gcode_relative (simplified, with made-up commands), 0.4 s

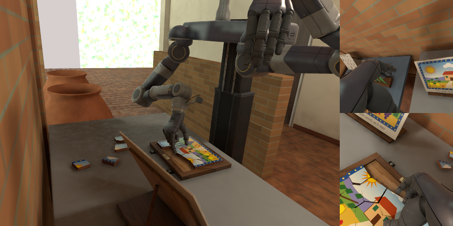R 248 45 42, -19 27 -94, 97 20 -14, 40, tips 15 9 125, 15 85 126, 6 44 74, -10 40 65, -21 39 59. L 402 411 442, 0 0 -100, -87 -50 0, 96, tips 15 12 123, 21 -106 124, 4 -106 125, -13 -107 122, -28 -104 102. Base. Camera 829 689 475, -59 -74 -32, -79 61 6

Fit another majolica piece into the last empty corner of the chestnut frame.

T1 G91 G1 X39.7 Y-37.3 Z21.8 A-3.4 B-2.3 C-6.8 S45.2
T1 M100 (index) 0.1 -1.3 0.1
T1 M100 (middle) 0.0 -0.2 1.1
